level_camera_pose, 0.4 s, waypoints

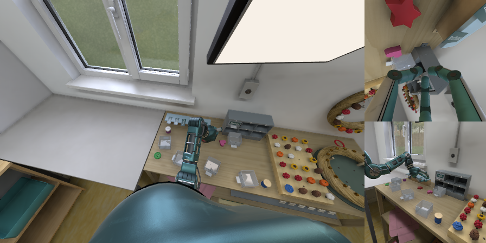R 217 658 451, 66 52 55, 4 -75 66, 14, tips 0 -16 152, 13 8 152, -13 8 152. Base. Camera 765, 0 78 62, 100 0 0
R554664363566552555504425566014t500500500i500500500m500500500 B500500500

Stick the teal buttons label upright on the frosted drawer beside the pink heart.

R537662368581539544511416554014t500499500m501500500
